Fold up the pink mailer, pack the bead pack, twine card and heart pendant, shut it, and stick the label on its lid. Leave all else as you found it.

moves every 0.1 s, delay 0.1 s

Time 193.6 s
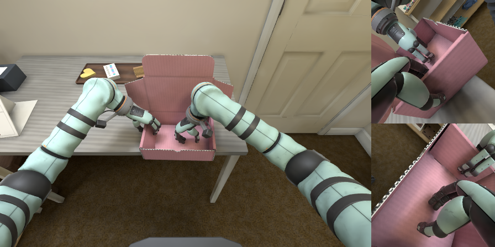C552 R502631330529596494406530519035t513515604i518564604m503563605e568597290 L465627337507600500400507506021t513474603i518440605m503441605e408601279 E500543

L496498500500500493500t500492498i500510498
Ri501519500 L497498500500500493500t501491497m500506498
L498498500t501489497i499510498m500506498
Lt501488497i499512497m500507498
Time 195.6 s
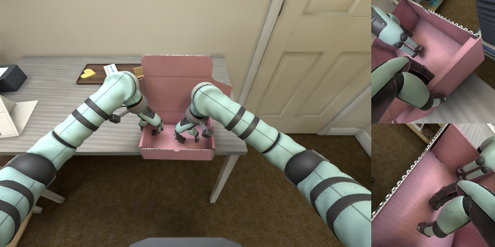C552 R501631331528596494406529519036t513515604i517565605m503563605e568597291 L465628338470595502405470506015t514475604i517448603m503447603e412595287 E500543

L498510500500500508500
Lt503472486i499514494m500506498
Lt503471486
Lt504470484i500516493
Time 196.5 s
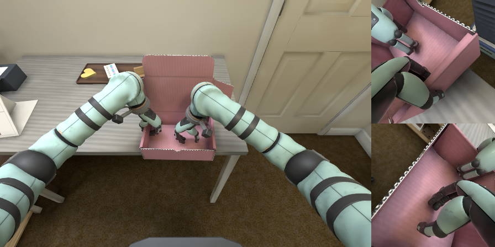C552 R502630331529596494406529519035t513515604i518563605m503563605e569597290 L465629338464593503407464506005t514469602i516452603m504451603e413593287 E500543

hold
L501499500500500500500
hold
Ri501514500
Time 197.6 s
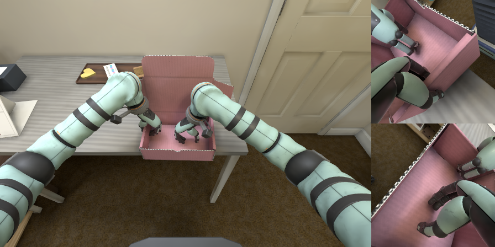C552 R502631330529596494406530519035t513515604i518563605m503563605e569597290 L465629337466594503406466506005t513469602i516452603m503451603e412594287 E500543

R503492499 Lt500498500i500501500m500501500
R502479499500499501500i501512500 L501500499t500501500i500499500m500499500
R503468501501496506500i500499499 L500503495500499499500t500501499i499498500m500498500
R511463501502493511500t500504500i499500499m500496500 L500503492500499495500t500501499i499498500m500497500
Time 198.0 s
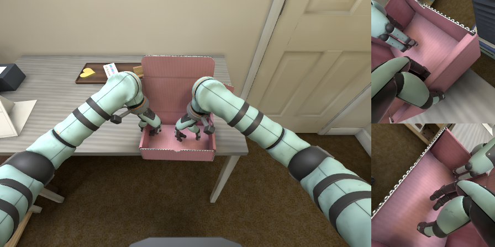C552 R502624330527596494406528518041t513515604i519576606m503563605e570595290 L465629336466594503406466505008t513471603i516451604m503450604e412593286 E500543

R523460499502491516500i499493499 L499500492499499492500t500501499i499498500m500497500
R534468497502491517500i499489500e531504486 L499497492499499490500t500502500i500497500
R542486495501492513500i500488500e531511479 L499496493500499489500
R537506495500495508500t500501500i500499500 L499496493500499489500t500503501
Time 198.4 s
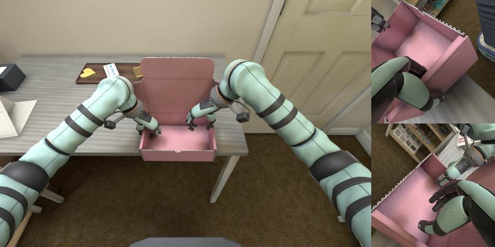C552 R513610330505600500400505506031t513519604i518566605m503559605e581594288 L465629334479598501402479504013t513473602i515447604m503447603e408597282 E500543

R520522497t501513497i500495499m500495499 L499496493499499490500t500504501i501499501m500498501
R506529498499499501500t500501500i500495500m501500500 L498496494499499490500t500504501i502498501m500497501
R500527499t500505499i500493499m500498499 L497496493499500490500t500503501m500497501
R500521499t499496502i500500501m500500501 L498497494500500492500t500497501i501501501m500503501
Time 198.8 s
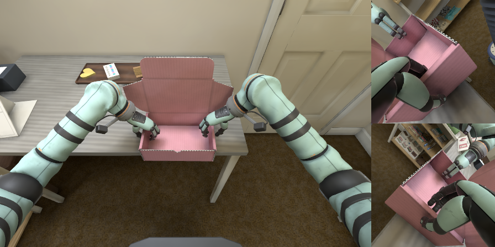C552 R520621329500600500400500502021t513524603i518559605m504557605e587602278 L464627330496600500400496503020t513477604i517445604m503444604e404601275 E500543

R500512499t500500501i500497500m500496500 L499498497t500497501i500502501m500503501
R501505499t500501501i500491501m500496501 Lt500496501i500503501m500504501
R501503499t500504500i500495500m500495500 Lt500499500i500501500m500501500
R500503499t500504500i500494500m500496500 Lt500492498i500506498m500504499
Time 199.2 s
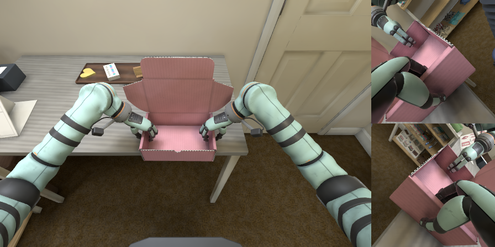C552 R521625329500600500400500502015t513525604i518553606m503553605e586603277 L464627330500600500400500503014t513474605i517447606m503448606e404601274 E500543

R500503499t500507498i500494498m500498499 Lt500498500i500503500m500502500
R502502502t502518493i499486495m500494497 L503499502t500494498i500504499m500502499
R506501509t500501500i500499500m500499500 L507499508t501488496i500508497m500504498
R510499515t501506498i500495499m500498500 L511499514500499500500t501485494i500509496
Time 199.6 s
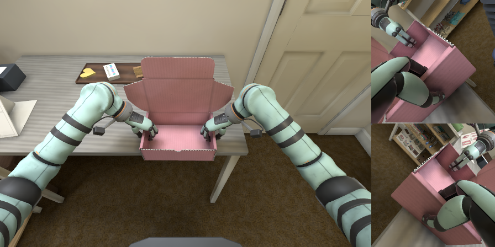C552 R521627330500600500400500502005t513531603i517548604m503549604e586604277 L465627331500600500400500503008t513471604i517451605m503450605e404601275 E500543

R512499518t501515495i500490497m500496499e495495508 L513499517t501488496i500507498
R513499518t502518493i499489495m500495498e494495508 L513498517
R512499517501499499500t501515494i499491496 L513498516i499506498
R512499518t501511496i499493497m500497499 L513499517t501491497i499505498
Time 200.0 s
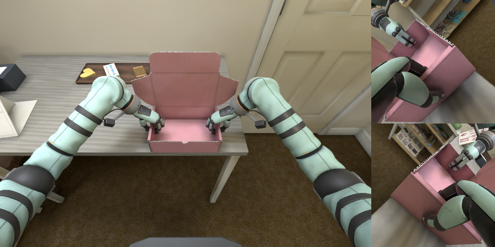C552 R527627338500600499400500502004t513531603i518548604m503549604e585602279 L470627339500600500400500502005t513469604i518452605m503451604e411599280 E500543

R512499518t501509497i500494498 L513498517501499500500t500493498i499504499m501501500
R512499518500500500500t501508498i500495499m501498500 L513498517t500494498i500503499
R512500518t500506498i500496499 L513499517t500495498i500502499
R513500518500499500500t500505499i500497499m500499500 L513499516500499500500t500496499m500501500
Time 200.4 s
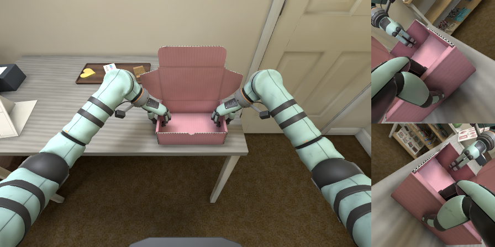C552 R532627347500600499400500501005t513530604i518548605m504549605e583598284 L476627347500600500400500501006t513470604i517452605m504451604e418596286 E500543

R513500517t500503499i500498499 L513499516i500501500
R512500517t500502500i500499500m500500499 L512499517t500494498i500502499
R512500518t499501500i500499500 L512498517
R512499518t499500500i500499500 L512498516501499500500i500503499
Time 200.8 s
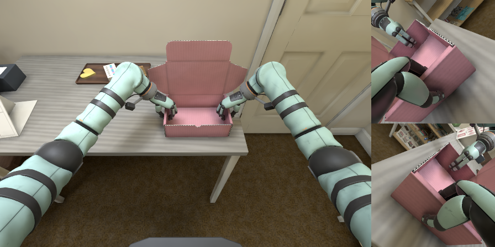C552 R537627355500600499400500500007t513530604i518549605m503549604e581593289 L481627355500600499400500501006t513470604i518451605m504451605e427592292 E500543

R511499516m500500501 L511499515m500502499
R508499512501499499500 L509498511t501493498i500504499
Rt500502500 L504498504m500503499
L500498500
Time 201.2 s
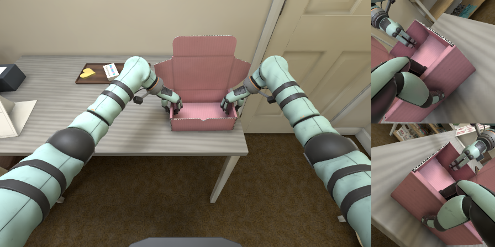C552 R541627361500600499400500499008t512528604i518548605m504549605e577586293 L485627361500600500400500500006t513470604i518451605m504451605e435586296 E500543

Rt500501500 Lm500502499
Ri499500500 Lt500494498
Lt500494499
Lt500495499i499503499
R500498498 L499498498
R500498497i501500500 Lt500496499i500502500
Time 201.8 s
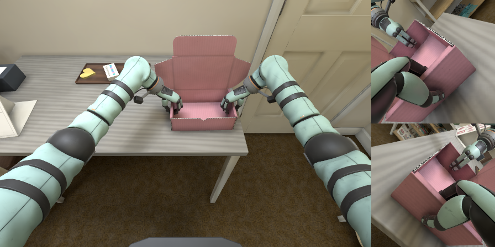C552 R541627361500600500400500499008t512528605i517549605m504549605e577587293 L486627361500600500400500500006t513470604i518451605m504451605e435586296 E500543

Lt500497499i500501500m500501499
Rt501501500 Lt500498500i500501500m500501500
R500498499 Lt500499500
Lt500499500i500501500m500501500
Lt500499500i500501500
Rt499499500i500501500 Lt500500499i500499500m500500499
Rt499498500m500501500 Lt500501500m500499500
Rt499497500i500502500m500503500 Lt500502500i500498500m500498500
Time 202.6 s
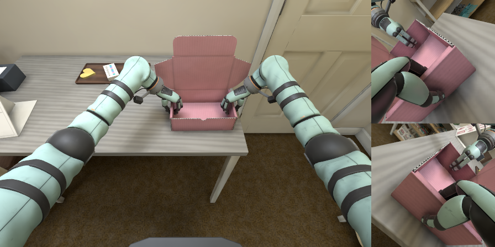C552 R542627361500600500400500499009t513528605i518550605m504550605e577587293 L485627361500600500400500500008t513471604i518450605m504450605e435586296 E500543

Rt500497500i500503500m500503500 Lt500503500i500497500m500497500
Rt500495500i500506500m500505500 Lt500505500i500494500m500494500
Rt500494500i500507500m500507500 Lt500507500i500493500m500493500
Lt500506500
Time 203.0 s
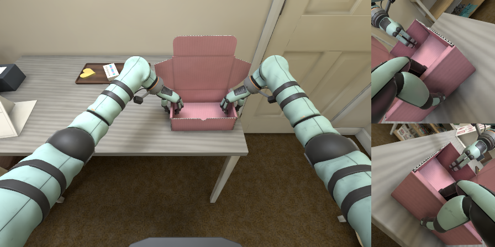C552 R542627361500600500400500499020t512523605i518556605m504556605e577587293 L485627361500600500400500500019t513476604i518444605m503444605e435586296 E500543

Rt501497500
Lt500502500
hold
R500496498 L500496498
R500484498 L500483498
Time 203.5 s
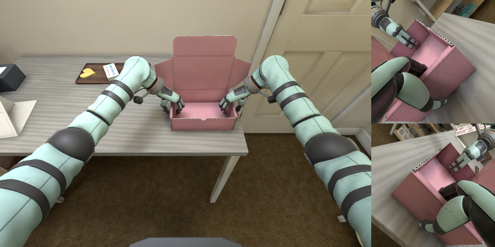C552 R542627361500600500400500499026t513520605i518558605m504559605e577587293 L485627361500600500400500500025t513480604i518442605m503442605e435586296 E500543

R500469497500501500500 L498467497t500503500i500498500m500498500
R503458491500503501500 L489459496500497499500t500508500i500492500m500492500
R509454484500505501500 L476458495500494499500t500513500i500487500m500487500
R520462470501512502500 L457470494500490500500t500517500i500484500m500483500
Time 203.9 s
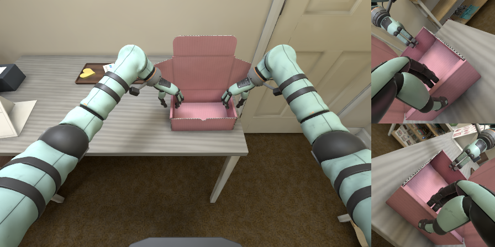C552 R542616360500600500400500501026t513520605i518558605m504559605e582584292 L483616360500600500400500498031t513482604i518439605m503439605e430584297 E500543

R531474455501518502500 L440485493499485500500t500517500i500484500m500483500e457508485
R536480447500521503500e553514451 L432492492499483500500m500489500
R536481447499521503500e548508447 L431493492499483500500
R536481447499521503500e544500445 L431493493499483500500
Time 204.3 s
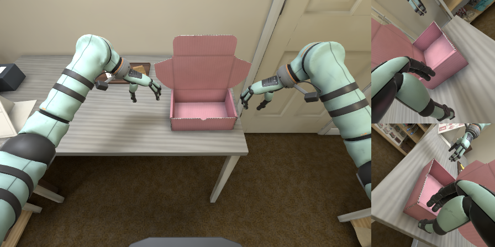C552 R554603343498600503403497526026t513520605i518558605m504559605e604588276 L460607358500600501403500477069t513501604i518420606m503419605e411585290 E500543

R536481448500521503500e540495441 L431494493500483500500
R536481449500521503500e533492439 L431494493500483500500
R534482450499520503500e526491439 L432494493500484500500
R527486459499516502500e517492450 L433494493499484500500
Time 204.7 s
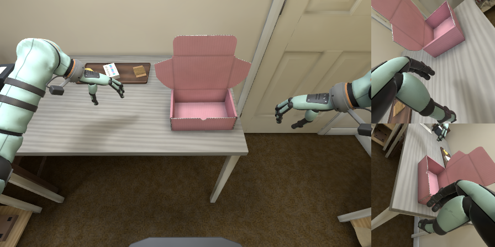C552 R570595320495600506417493555026t513520605i518558605m504559605e622587250 L429604355500600501412501453073t512504604i518418606m503418605e393585279 E500543

R520490472499511501500e509495466 L435494493499484500500
R511494486499506500500 L447495495500487501500
L461496497500490501500
R501499499 L479497498
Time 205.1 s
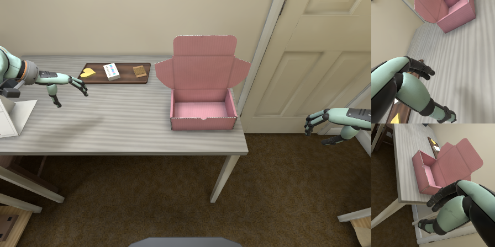C552 R579590308494600507429491569026t513520605i518558605m504559605e627585234 L402602353501600500425501434073t512504604i518418606m503418605e383582271 E500543

L494499498500498501500
hold
L501498499
hold
